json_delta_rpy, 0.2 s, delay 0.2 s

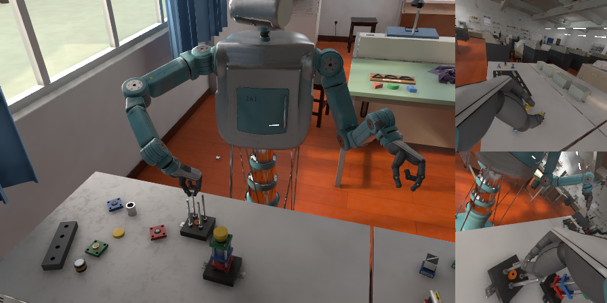R 451 -217 951, 1 0 -100, -26 96 0, 0, tips 17 37 124, 16 55 126, 7 44 63. L 513 447 1099, 76 -20 -62, -26 -97 0, 11, tips 15 -28 124, 15 -66 125, 6 -44 74. Base. Camera 1396 92 1770, -82 -15 -55, -16 99 -4

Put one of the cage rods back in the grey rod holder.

{"right": {"position": {"x": -0.8, "y": 0.2, "z": 0.1}, "rotation": {"roll": 0.1, "pitch": 0.2, "yaw": 25.0}}}
